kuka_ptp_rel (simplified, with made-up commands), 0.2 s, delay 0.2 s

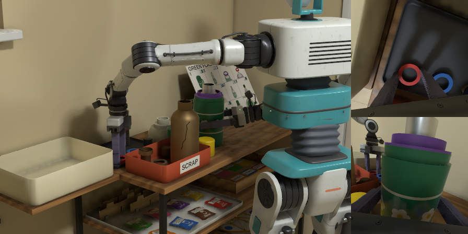R joints 43 19 -86 87 -63 -9 -69, 470 174 94, 44 88 -18, 89 -45 0, 123. L joints 89 78 -120 80 96 -59 56, 392 552 18, 0 -1 -100, 82 -57 1, 59. Torso joints 398. Base. Camera -1477 1136 725, 88 -38 -27, -40 -92 0

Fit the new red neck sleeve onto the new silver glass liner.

R: PTP_REL {A1 -0.04, A2 0.02, A3 0.05, A4 0.01, A5 -0.06, A6 0.03, A7 0.01}
R: GRIP(112.6)
L: PTP_REL {A1 2.71, A2 2.02, A3 1.64, A4 3.47, A5 -2.09, A6 -4.05, A7 2.05}
L: GRIP(49.0)
